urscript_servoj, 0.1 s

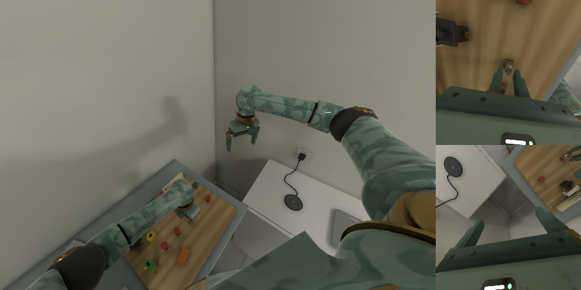R joints 77 53 -78 91 118 -111 -105, 478 -321 1188, -1 0 -100, 3 100 0, 110. L joints 46 -2 -80 58 72 -91 27, 395 -31 929, -1 0 -100, -88 -47 1, 22. Torso joints 562. Base. Camera 93 -35 1607, 68 -31 -67, -41 -91 0
servoj([1.3385, 0.9168, -1.3638, 1.5833, 2.0558, -1.9350, -1.8358]) # right
rq_move(0) # right
servoj([0.7965, -0.0352, -1.3880, 1.0172, 1.2649, -1.5795, 0.4635]) # left
rq_move(204) # left
set_torso([0.562])
set_base([0.000, 0.000, 0.0000])

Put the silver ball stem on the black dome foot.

servoj([0.7961, -0.0354, -1.3887, 1.0215, 1.2657, -1.5834, 0.4689]) # left
rq_move(255) # left
set_base([0.000, 0.000, -0.0002])
